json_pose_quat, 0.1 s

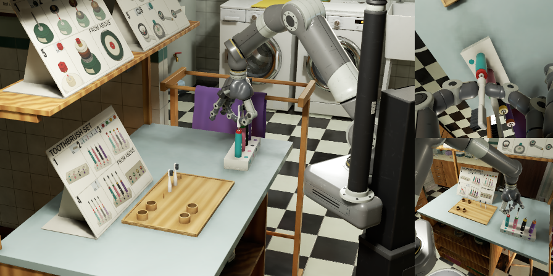R 645 63 1025, 6 -6 -100, 97 23 4, 6, tips 0 -19 157, 30 101 174, 0 11 159, -30 103 173. Camera -1173 1296 1867, 79 -48 -38, -52 -86 0
{"arm": {"position": [0.645, 0.063, 1.025], "rotation": [0.043, 0.619, 0.784, -0.007], "gripper": 0.006, "thumb": [0.000, -0.019, 0.157], "index": [0.030, 0.101, 0.174], "middle": [0.000, 0.011, 0.159], "ring": [-0.030, 0.103, 0.173]}}

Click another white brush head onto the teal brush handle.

{"arm": {"position": [0.646, 0.063, 1.015], "gripper": 0.000, "thumb": [0.000, -0.011, 0.153], "middle": [0.000, -0.003, 0.152], "ring": [-0.030, 0.108, 0.170]}}
